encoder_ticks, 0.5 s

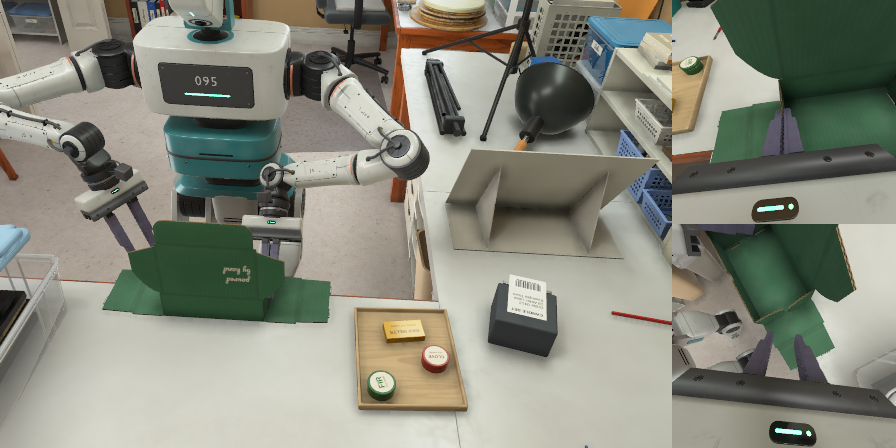R joints 84 52 -89 125 84 -70 21, 387 -109 93, 11 32 -94, 81 -58 -10, 38. L joints 80 41 -124 137 5 -89 115, 431 161 29, 77 1 -64, 1 -100 0, 2. Torso joints 324. Base. Camera 1235 323 871, -78 -2 -62, -5 100 4
3003,2637,1040,3475,3006,1251,2282,38,2954,2515,640,3606,2108,1039,3359,2,324,0,0,2048

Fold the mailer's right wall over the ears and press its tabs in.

2947,2767,1054,3478,3088,1341,2324,19,2956,2516,642,3609,2111,1039,3358,0,322,0,0,2048
